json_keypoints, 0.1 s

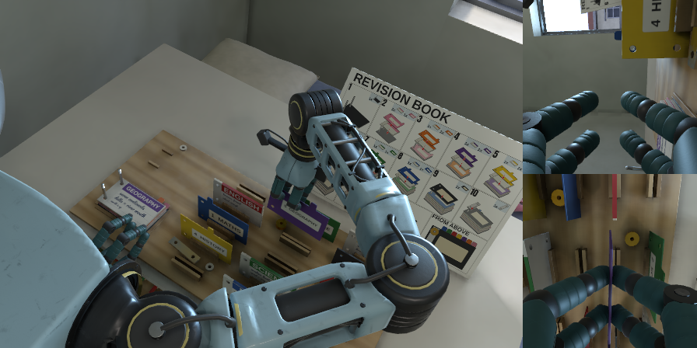R 482 -221 166, -3 2 -100, 100 -9 -3, 0, tips 19 -5 130, 19 6 130, -19 5 131, -19 -6 130. L 308 19 90, 98 -16 13, 14 3 -99, 17, tips 18 16 131, 19 -17 131, -19 -16 131, -19 16 131. Base. Camera -67 -373 897, 60 24 -77, 47 -88 9
{"right": {"points": [485.4, -224.2, 285.9, 472.2, -220.6, 166.3, 492.2, -222.3, 165.7], "thumb": [18.8, -5.1, 129.6], "index": [18.6, 6.3, 130.2], "middle": [-18.6, 5.3, 130.6], "ring": [-18.6, -6.2, 130.5]}, "left": {"points": [190.4, 38.8, 73.9, 310.3, 19.9, 71.8, 305.2, 18.9, 108.0], "thumb": [18.4, 16.1, 131.3], "index": [18.6, -16.6, 130.7], "middle": [-18.6, -16.3, 130.6], "ring": [-18.6, 16.4, 131.1]}, "base": [0.0, 0.0, 0.000]}

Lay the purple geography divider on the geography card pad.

{"right": {"points": [482.4, -181.5, 311.2, 452.3, -169.6, 195.2, 471.9, -171.5, 191.7], "thumb": [18.8, 15.7, 116.9], "index": [18.6, -25.6, 107.2], "middle": [-18.6, -28.0, 105.2], "ring": [-18.6, 26.6, 106.3]}, "left": {"points": [191.5, 57.4, 67.0, 308.1, 29.0, 85.6, 296.3, 27.9, 120.7], "thumb": [18.4, 15.8, 131.3], "index": [18.6, -17.4, 130.0], "middle": [-18.6, -16.4, 130.6], "ring": [-18.6, 16.3, 131.1]}, "base": [-0.1, 0.0, 0.000]}
